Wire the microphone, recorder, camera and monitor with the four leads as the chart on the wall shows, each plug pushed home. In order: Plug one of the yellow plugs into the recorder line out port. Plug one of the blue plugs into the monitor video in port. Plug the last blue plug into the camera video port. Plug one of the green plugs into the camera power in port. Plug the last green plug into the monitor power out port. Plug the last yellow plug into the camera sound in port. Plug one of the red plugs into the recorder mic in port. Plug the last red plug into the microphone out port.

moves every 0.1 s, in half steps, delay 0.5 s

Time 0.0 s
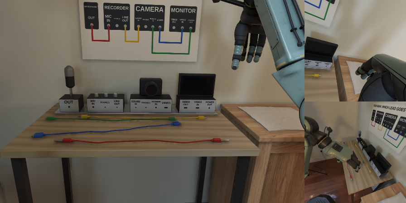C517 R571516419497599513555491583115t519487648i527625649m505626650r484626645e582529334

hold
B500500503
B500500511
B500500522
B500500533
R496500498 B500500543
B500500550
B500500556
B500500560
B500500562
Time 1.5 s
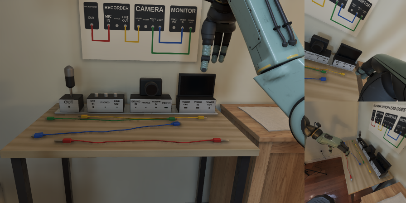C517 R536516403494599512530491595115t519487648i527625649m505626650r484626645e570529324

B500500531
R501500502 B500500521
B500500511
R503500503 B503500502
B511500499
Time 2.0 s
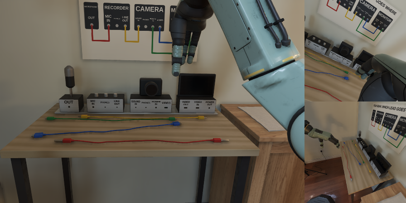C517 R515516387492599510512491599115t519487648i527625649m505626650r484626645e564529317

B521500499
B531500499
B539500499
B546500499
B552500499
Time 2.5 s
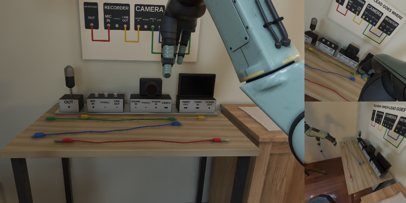C517 R510516383491599510506491599115t519487648i527625649m505626650r484626645e562529314

B556500499
B558500499
B559500499
B558500499
B555500499
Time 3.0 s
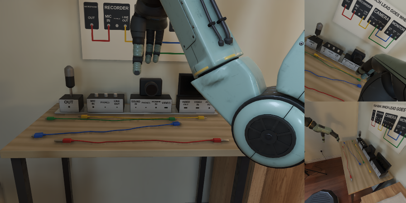C517 R491516390491599510507491599115t519487648i527625649m505626650r484626645e545529320

B551500499
B545500500
B537500500
R503498497 B528500500
B519500499
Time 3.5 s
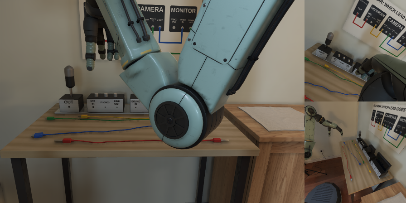C517 R460516401491599510507491599115t519487648i527625649m505626650r484626645e515529331

B509500500
hold
hold
hold
hold
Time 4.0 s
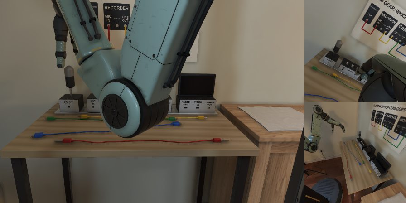C517 R441517408491599510507491599115t519487648i527625649m505626650r484626645e494529339

hold
hold
hold
hold
Ri499500500m500497500
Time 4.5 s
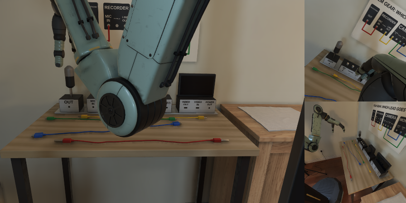C517 R440516408491599510507491599115t519487648i527625649m505626650r484626645e492529340

Ri497500500m500477497r500485501
Ri495500500m501444479r500454492
Ri494500499m502434451r502428461
Rm502453446r503440441
Ri497502499m502482462r503470448
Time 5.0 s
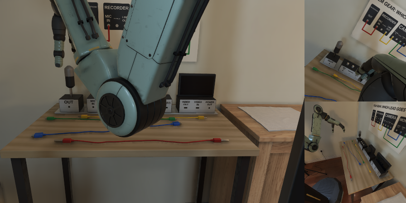C517 R440516408491599510507491599115t519487648i527625649m505626650r484626645e492529340

hold
Rm500500495r500499492
Rt500501500i500499500m500500498r500500494
R518502509502496496500t500504501i500494501
R540506524504492492500t500507501i500491501
